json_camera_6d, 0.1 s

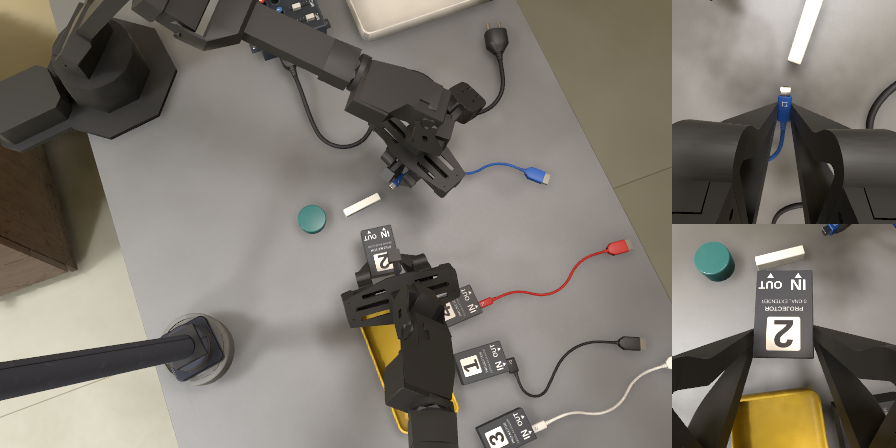R 70 61 884, -14 -32 94, 96 -27 5, 45. L 101 -72 932, -7 33 94, -67 -71 20, 10. Camera 920, 0 -25 -97
{"right": {"position": [0.070, 0.061, 0.884], "rotation": [-0.235, -0.908, -0.347, 0.961, -0.270, 0.055], "gripper": 0.045}, "left": {"position": [0.101, -0.072, 0.932], "rotation": [-0.737, 0.620, -0.271, -0.673, -0.714, 0.196], "gripper": 0.010}}

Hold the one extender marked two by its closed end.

{"right": {"position": [0.083, 0.053, 0.883], "rotation": [-0.286, -0.892, -0.351, 0.941, -0.330, 0.072], "gripper": 0.035}, "left": {"position": [0.098, -0.074, 0.929], "rotation": [-0.632, 0.715, -0.299, -0.773, -0.611, 0.173], "gripper": 0.005}}
